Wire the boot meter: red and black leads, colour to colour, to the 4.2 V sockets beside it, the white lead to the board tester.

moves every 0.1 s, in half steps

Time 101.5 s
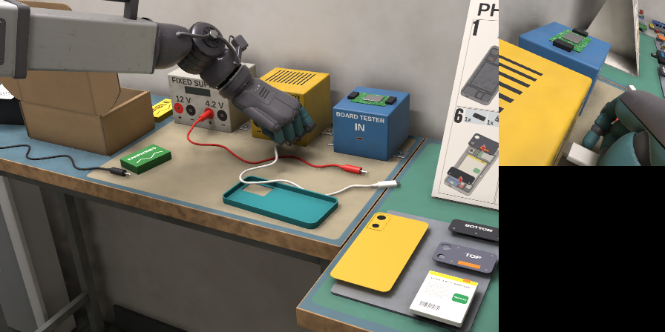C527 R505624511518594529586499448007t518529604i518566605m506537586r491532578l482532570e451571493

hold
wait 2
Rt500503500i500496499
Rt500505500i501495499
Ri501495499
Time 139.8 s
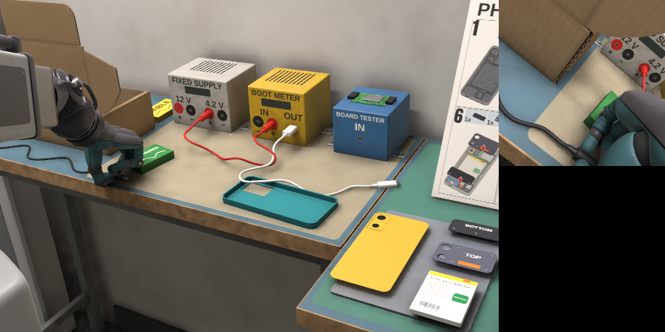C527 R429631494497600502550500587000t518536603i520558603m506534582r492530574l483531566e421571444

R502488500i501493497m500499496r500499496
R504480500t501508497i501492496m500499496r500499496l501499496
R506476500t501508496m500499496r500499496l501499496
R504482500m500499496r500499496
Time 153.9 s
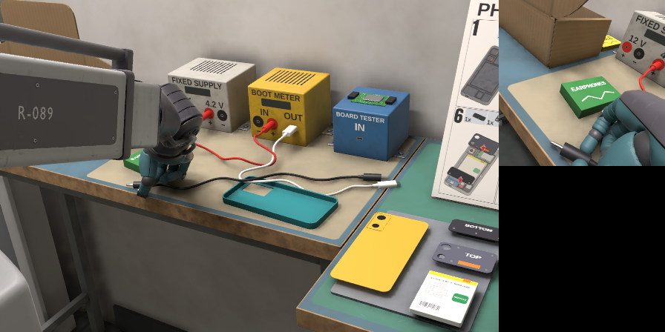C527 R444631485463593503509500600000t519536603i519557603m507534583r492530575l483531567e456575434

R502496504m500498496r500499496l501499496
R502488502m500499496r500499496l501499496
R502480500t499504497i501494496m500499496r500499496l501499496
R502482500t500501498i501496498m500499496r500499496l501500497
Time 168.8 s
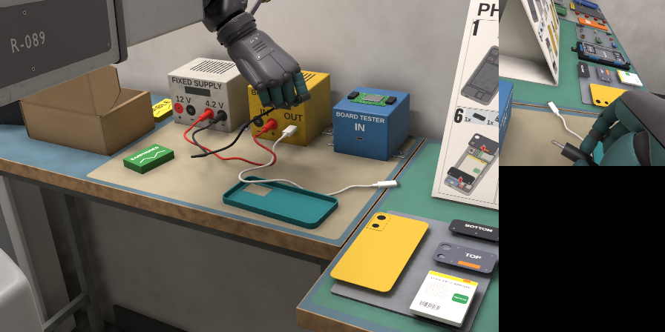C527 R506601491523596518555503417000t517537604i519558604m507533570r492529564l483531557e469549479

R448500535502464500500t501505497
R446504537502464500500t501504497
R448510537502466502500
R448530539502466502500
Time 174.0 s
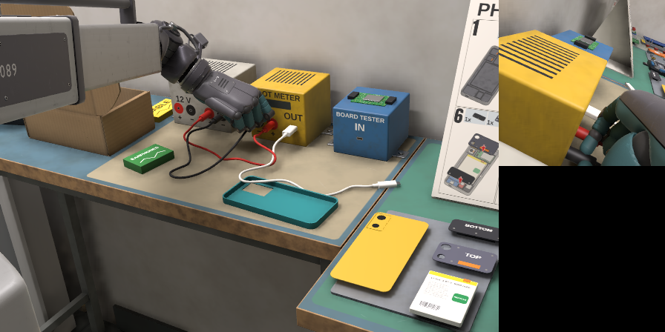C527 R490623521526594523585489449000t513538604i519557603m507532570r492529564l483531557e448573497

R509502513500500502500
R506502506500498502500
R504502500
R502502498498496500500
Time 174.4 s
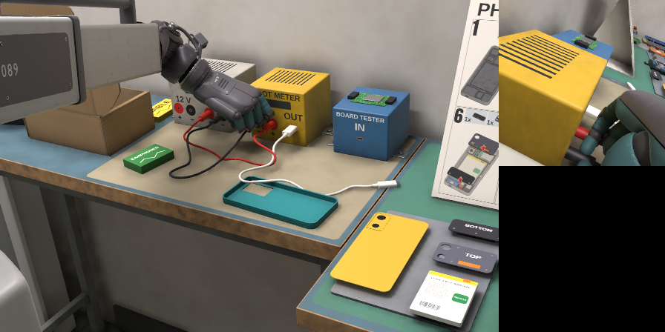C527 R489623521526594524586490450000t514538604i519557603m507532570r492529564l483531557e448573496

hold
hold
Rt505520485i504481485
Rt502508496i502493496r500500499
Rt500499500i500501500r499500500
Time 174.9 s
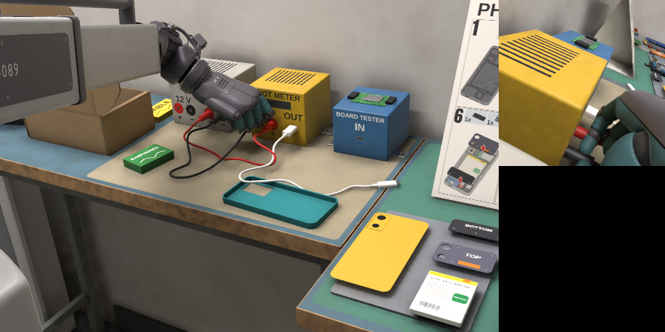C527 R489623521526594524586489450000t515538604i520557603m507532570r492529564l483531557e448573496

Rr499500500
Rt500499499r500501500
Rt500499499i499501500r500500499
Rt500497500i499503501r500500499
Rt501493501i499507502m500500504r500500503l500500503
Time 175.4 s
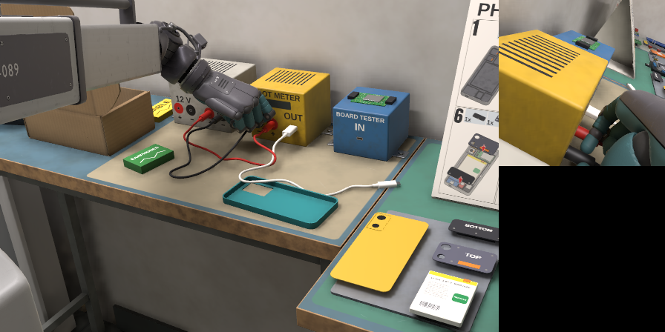C527 R489623521526594524586489451000t514535604i519559603m507532570r492529564l483531557e448573496

Rt502492501i499508502m500501507r500499506l500500505
Rt502497500i499505501m500503512r499501509l500501510
R502496498t502500499i500501500m500502509l500500506
R500480492m500502506
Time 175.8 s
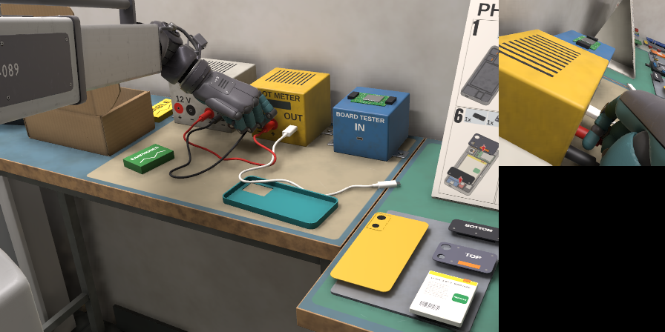C527 R489623521525594524586489451006t516529605i518565605m507534579r492529572l483531564e448573496

R501462484500502500500t501501499m500501503r500501503l500500504
R512452469502508500500m500501503r500501503
R526454455504516498500m499501503r500501503
R543468448506524496500m499501503r500501502l500501502
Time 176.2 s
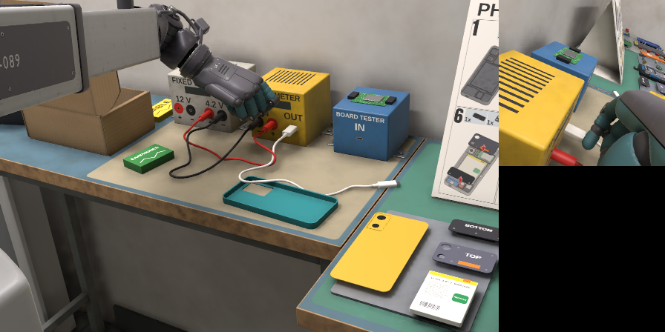C527 R492614515527593523583489445005t517530604i518565605m507535585r491531577l482531568e450565491

R553486449506530494500l500501502
R561496449506534494500
R563500447508534494500l500501502
R561502447508534494500
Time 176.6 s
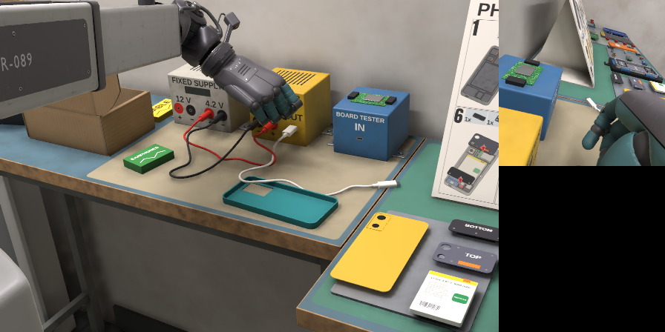C527 R504612504536591521568490427005t517531604i518565605m506536586r492531578l482532570e459564487

R561502447506534494500
R561500449506534494500
R561500449508534494500
R561500447508534494500
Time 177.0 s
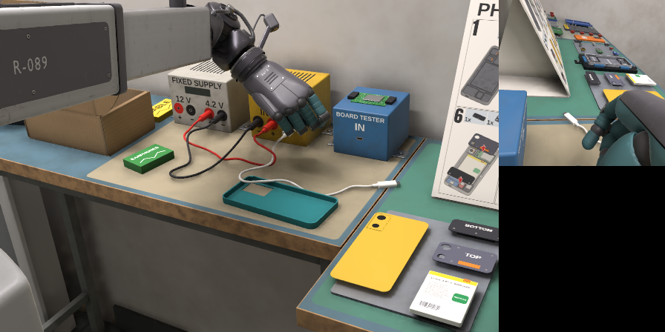C527 R515612494544588517550492414005t517531604i518565605m506536586r492531578l482532570e471565484

R561502447506534494500
R561512449506534494500
R561522451508534496500
R557534453508530496500
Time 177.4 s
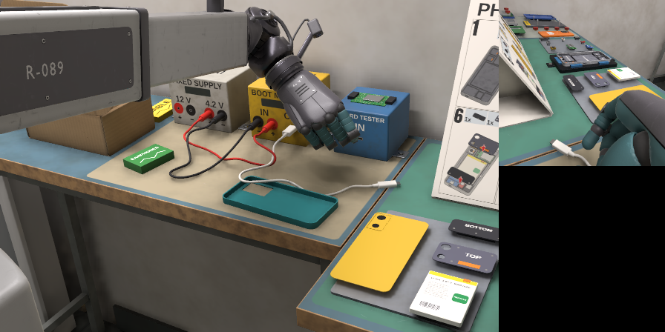C527 R528613482551586510527496404005t517531604i518565605m506536586r492531578l482532570e485567480

R552544457506526496500
R540544468504520496500
R527534477502514498500
R515518489
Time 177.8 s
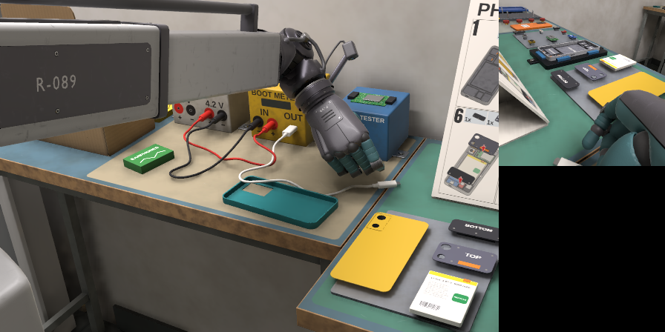C527 R538623473554584504508500400005t517531604i518565605m506536586r492531578l482532570e495575477

R504506496500502500500
hold
R500500500
R504502500t500499500i499500500
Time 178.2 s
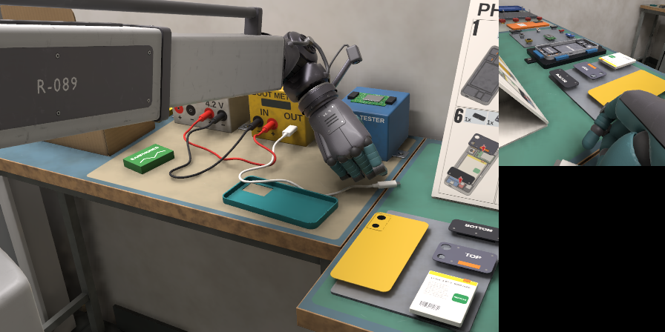C527 R539623473554584504507500400005t517531604i518565605m506536586r492531578l482532570e496575477

R514514501
R526526501
R524530503
R516526501
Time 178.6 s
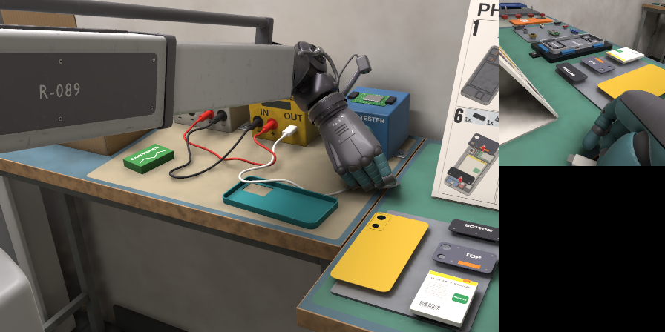C527 R543629473554584504507500400006t517530604i518566605m506536586r492531578l482532570e499579478

R508524500
R504520500
R500512500
Ri500501501
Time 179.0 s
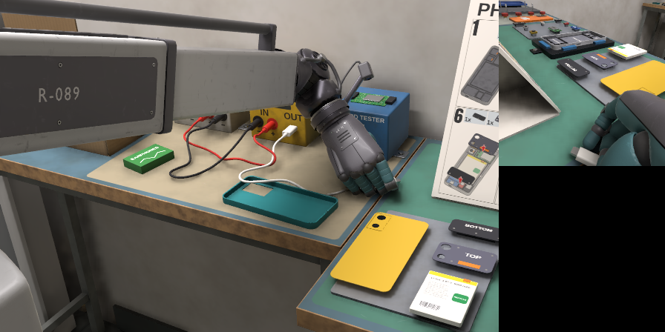C527 R543631473554584504507500400006t518530604i518565604m506536586r492531578l482532570e500582478

hold
Rt500500501
hold
Ri499502502m501501501
hold
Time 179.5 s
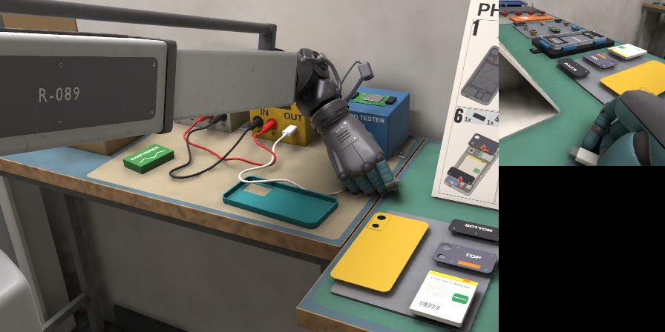C527 R543631473554584504507500400006t518530604i518565604m506536586r491531578l482532570e500582478

Rt499503501i499498501m500500501
Rt499505500i500496500
hold
Ri500496500
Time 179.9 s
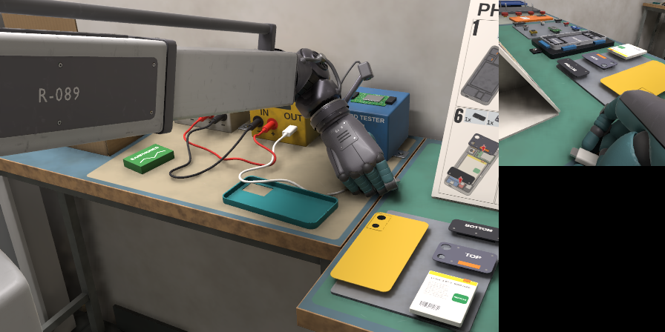C527 R543631473554584504507500400002t518532604i518563604m506536587r492531578l482532570e500582478

Rt499503500i500496500
Ri500496499
Rt499503500i500496499
Rt499503500i500501500
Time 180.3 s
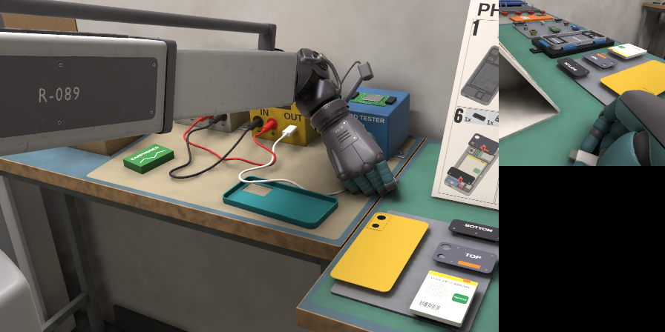C527 R543631473554584504508500400000t519534604i519560604m506536587r491531579l482532570e500582478

R502510500t499500500i500499500m500501500
Rt499502498i501496498m500500499r500499498l500500499
Rt499505497i501493497m500498496r500499496l501499496
Rt499506497i501493496m500498496r500499496l502499496
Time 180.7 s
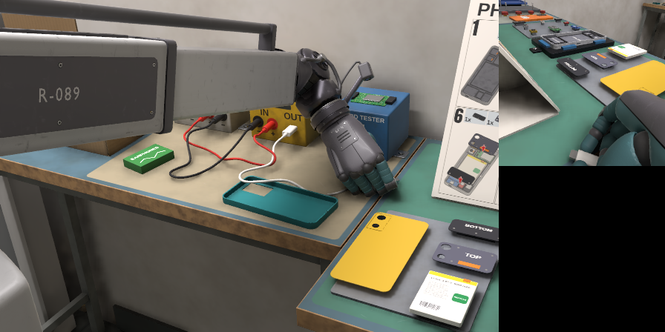C527 R543631473554584504508500400000t518535603i519559604m506536586r491531578l482532570e500582478

Rt500506498m500498496r500499496l502499496
Ri501494497m500498496r500499496l502500496
Rm500499496r500499496l501499496
Rm500499496r501499496l501499496
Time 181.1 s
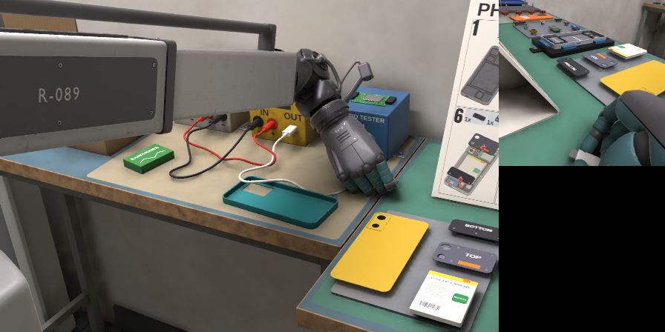C527 R543631473554584504508500400000t519536604i519558604m506533580r491530574l484531563e500582478

Rt499506497i501493497m500499496r501499496l500499496
R504504502m500499496r501499496
R504496502m500499496r500499496l500500498
R502486500m500499496r500499496l500500498
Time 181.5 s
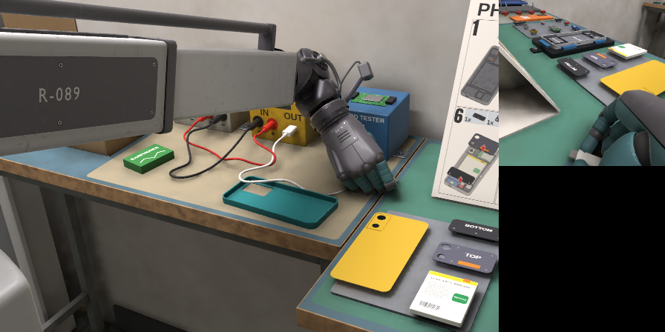C527 R543631473554584504508500400000t518536604i519558604m507532575r492529570l484530559e500582478

R502480500t500505497i501494496m500500496r500499496
R500482500t500503498i501496497r500499496l500501499
Rt500502499i501496498m500501500r500500497l500501502
Rm500501502r500501498l500501503
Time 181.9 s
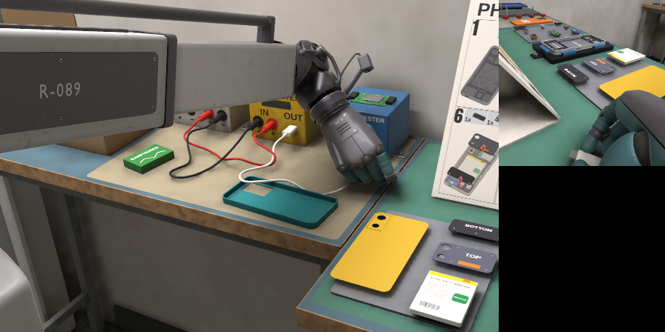C527 R543627473554584504508500400000t518536604i519559604m507532572r492528567l484531557e500579478

Rm500501503r500501500l500500504
Rm500501503
R504486500500498500500t500505497i501494497
R506462500500494500500t500507496i501492495m500500499r500500497l501500500
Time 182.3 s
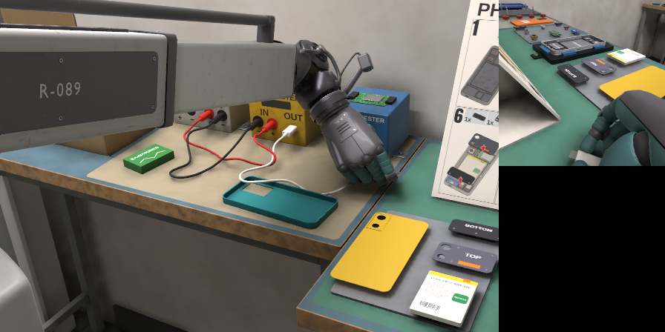C527 R543627473554584504508500400000t518536604i519559604m507533575r492529568l483531560e500578478

R506434502498488500500m500499497r500500496l500500499
R506414504498482502500t501508496m500499496l500500498
R502416508496476502500r500500496
R495432512496470502500m500500498l501500499
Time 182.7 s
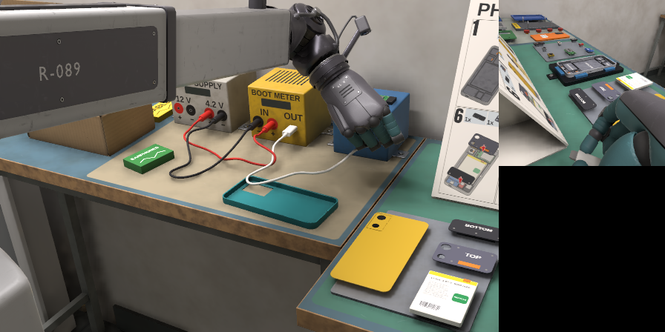C527 R544612474553584509518499402000t518536604i519558604m507532572r492529566l483531558e498564475

R487460515496466502500t501510495i502491495
R481484519496462504500t501511494i502490494
R477500521496462504500t501510494i502491495m500500499r499500498
R475504521496464502500t500508495i501493496
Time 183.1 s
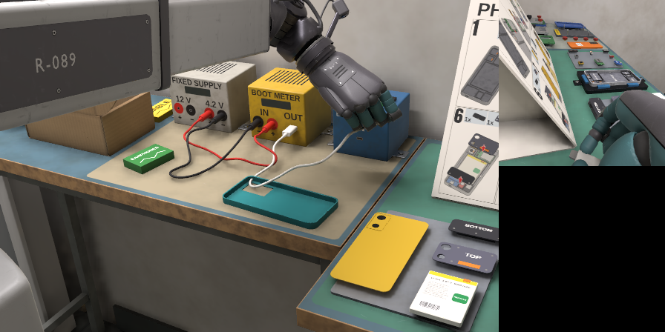C527 R541605478547586519542497410000t518536604i519558604m507533571r492529564l483531557e491559470

R475504519496464502500
R477504519496462504500
R477510521496462504500
R475522521496464504500
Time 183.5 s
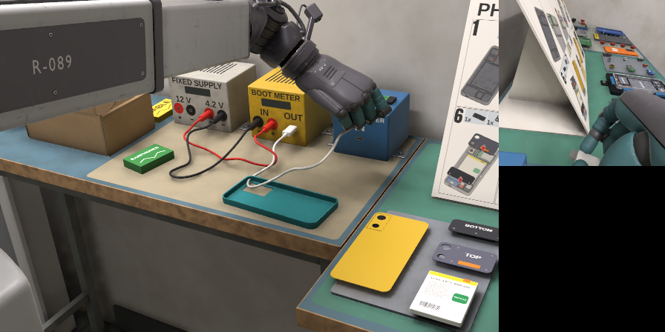C527 R534606483538588529568495427000t518536604i519558604m507533570r492529564l483531557e484560465

R475542519498466504500
R477564517498468504500i502492496
R481568515498474502500t501510494i502491495
R487560511498482502500t501512493i502489494
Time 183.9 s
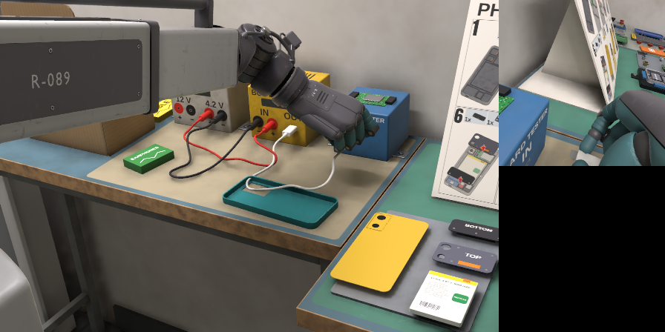C527 R529616487529589534582495443000t518536604i519558604m507533570r492529564l483531557e480569461

R492538506500490502500t502513492i502487492
R498516502t501512492i502489493
R500504500t501511493i502491494
Rt500508495i501494496
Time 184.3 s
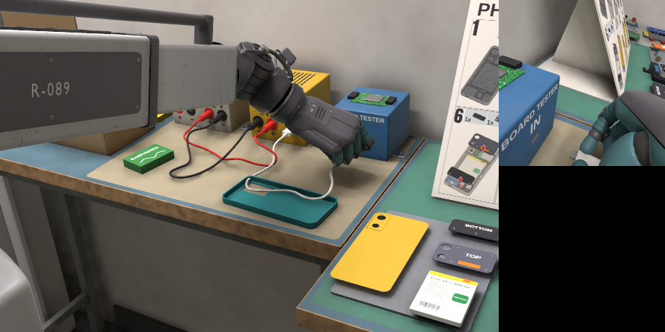C527 R528623488526590536586495448000t518536604i519557604m507532570r492529564l483531557e479573460

hold
R508500506498500500500
R515498521496500502500
R518498529494500502500
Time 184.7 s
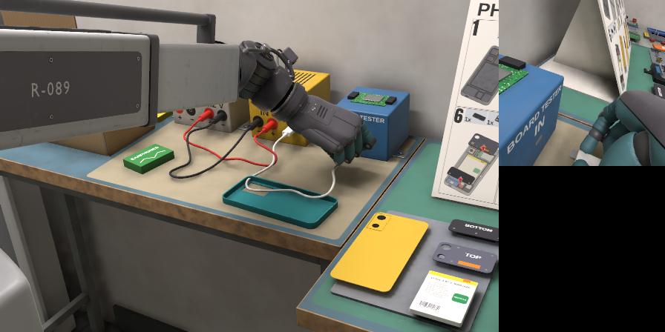C527 R529623490526590534586495448000t518536604i519558604m507533570r492529564l483531557e481573463

R518498529496500502500
R515498521498500502500
hold
R502500502
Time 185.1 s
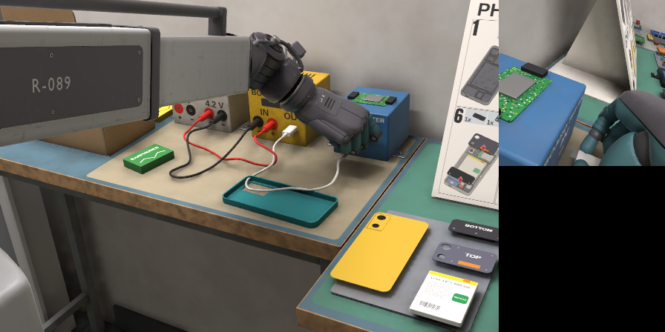C527 R532623494525591532586495449000t518536604i519558604m507533570r492529564l483531557e484572468

hold
hold
R506502506494504502500
R507502510490506505500
R507502512492504504500
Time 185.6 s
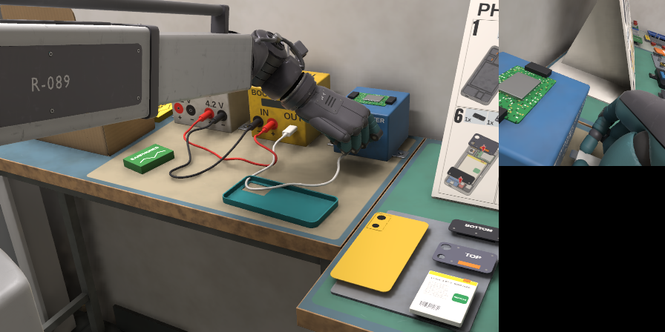C527 R532623495524593528584494447000t518536604i519558604m507533570r492529564l483531557e485572471

R508502508
R506500506
R506500506
Rt502509494i502491495
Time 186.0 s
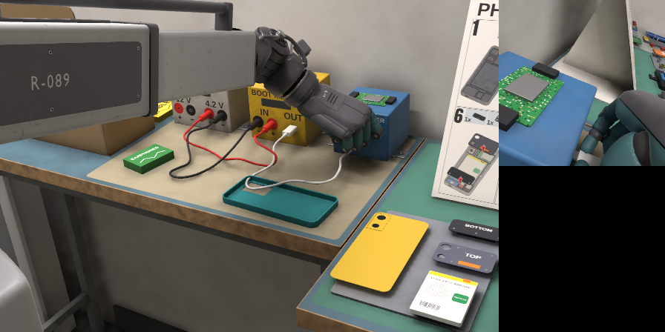C527 R533623497524593527584494446000t517537604i519558604m507533570r492529564l483531557e486572473

Rt502511493i502490494
Rt503512492i503488493
Rt503514491i503487492
Rt502511493i502490494r500500499l500500501
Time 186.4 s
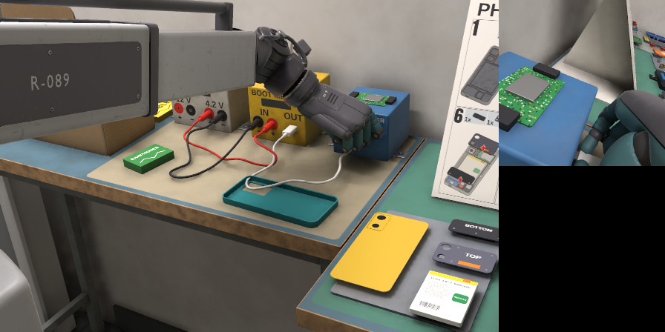C527 R533623497524593527584494446000t517537604i519558604m507532570r492529564l483531557e486572474

Rt501504498i501497499l500500501
Rt500499500i500501500r499500500l501500500
Ri500501500r499500500l501500500
Rt500498500i500501500r500500499
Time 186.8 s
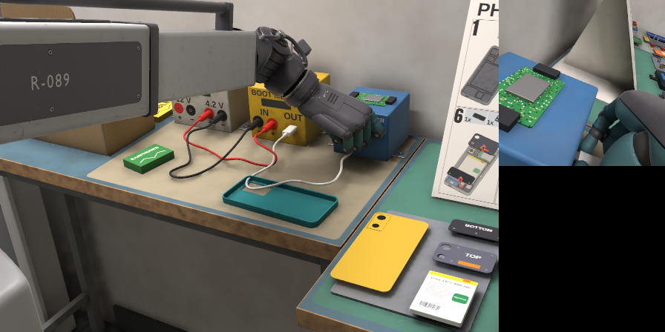C527 R533623497524593527584494446000t517536604i519560604m507533570r492529565l483531557e486572474

Rr500500499
Rt500497500i499503501m500500504r500500503l500500503
Rt500497500i499504501m500501507r500501506l500501508
Rm500502512l500500506
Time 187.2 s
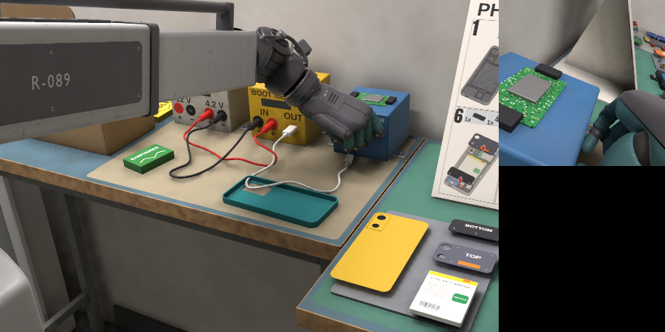C527 R533623497524593527584494446000t517533604i518562605m507533573r492529567l482530559e486572474

Rl500501509
Rm500502506r499501503
Rm499502504r499501503l500501506
R500500498500500502500r499501503l500502505
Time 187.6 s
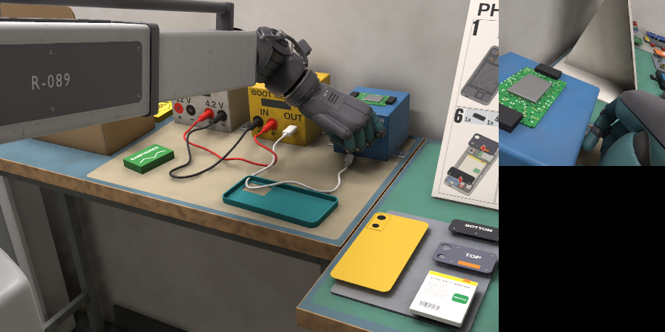C527 R533623497524593527584494446003t517532604i518564605m507535583r492531573l482531567e486572474

R498500494500498504500m500501503r500501503l501501502
R495502490502498506500m500501503l501501502
R493504488504498508500r500500502
R495506488504498508500
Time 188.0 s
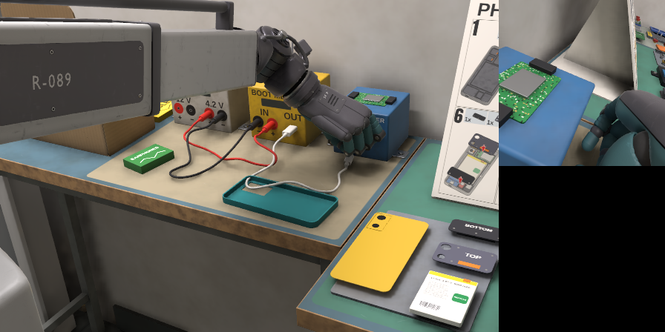C527 R532624496521594528585497447003t517532604i518564605m506536586r492532577l482532570e486571471

R496504494
R498502498500498502500
R500500500
hold
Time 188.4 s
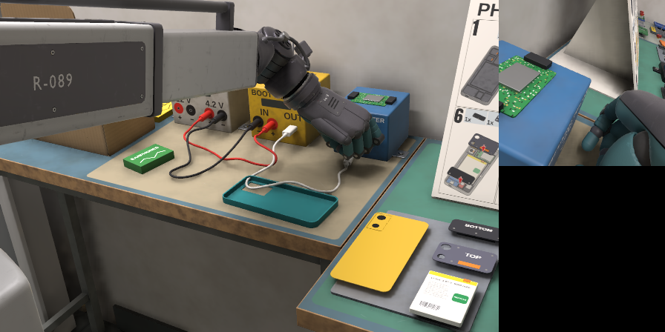C527 R531624494518594529586500448003t517532604i518564605m506536586r491531578l482532570e486571470

Rt501498500i500501500
R500504502504496496500i500502500
R498508506510490495500
R496512508516486493500t500499500
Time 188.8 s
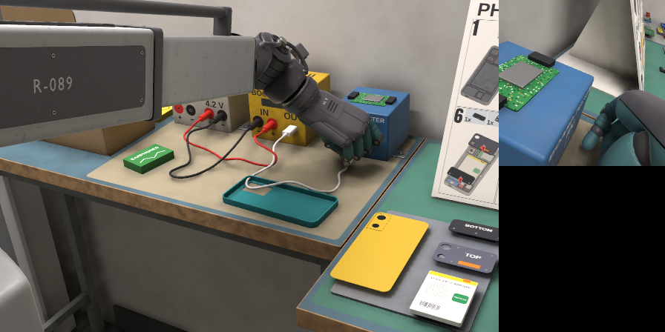C527 R531625496519592535588500453006t518530604i518566605m506536587r491531578l482532570e485572468

R496512508519484491500
R494512508519482491500
R496512508516484493500
R498514506514488495500
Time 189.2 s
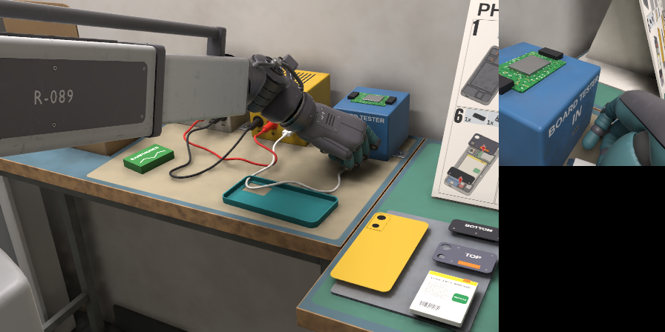C527 R530628498519586547593500462007t518530604i518566605m506536587r491531578l482532570e483577460

R498518502510492497500
R500522500
R502522500
hold
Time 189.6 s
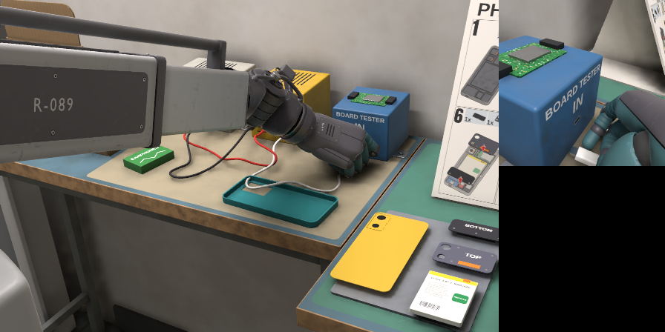C527 R529631498519584551594500466006t518530604i518565604m506536586r491531578l482532570e482581458

hold
Ri499501501l500501501
Rt499501501i499499501
Rt499505500i500496500
hold
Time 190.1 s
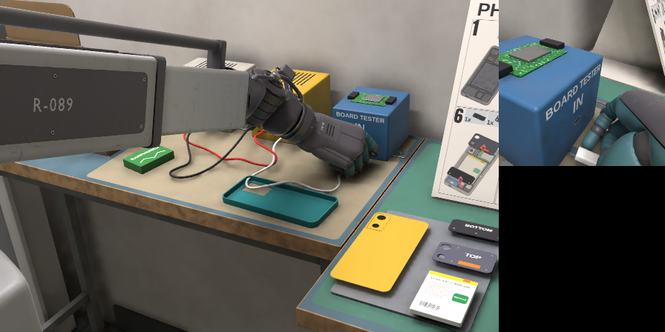C527 R529631498519584551594500466006t518530604i518565604m506536586r491531578l482532570e482581458

Ri500496500
R502512502t499503500i500496500
Ri500496500
Rt499502500
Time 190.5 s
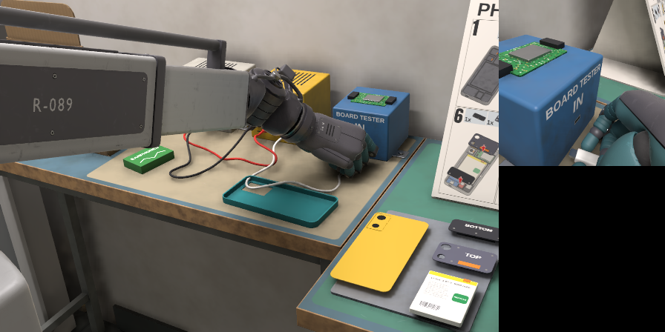C527 R529631498519584551594500466000t518534604i519561604m506536586r491531578l482533570e482581458

Rt499503500i500501500
Rt499504500
hold
Rt499504501
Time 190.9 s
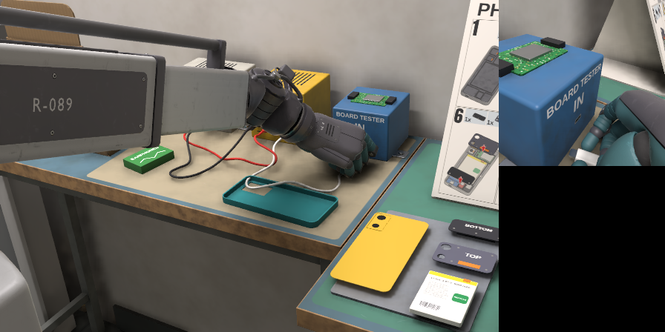C527 R529631498519584551594500466000t519535604i519562604m506536586r491532578l482533571e482581459

Rt499504500
hold
Rt499500500
Rt499502498i500497499m500499499r500499498l501499499
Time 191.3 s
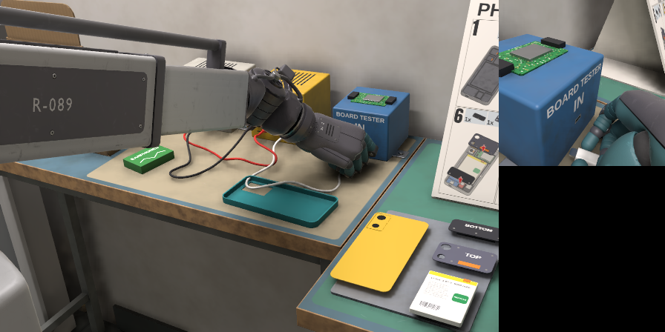C527 R529631498519584551594500466000t519536604i519562604m506536586r491532578l482533571e482581458

Rt500504498i501495498m500498496r500499496l501499496
Rt500506497i501494497m500498496r500499496l502499496
Rm500498496r500499496l502499496
Ri501495498m500498496r500499496l502500496
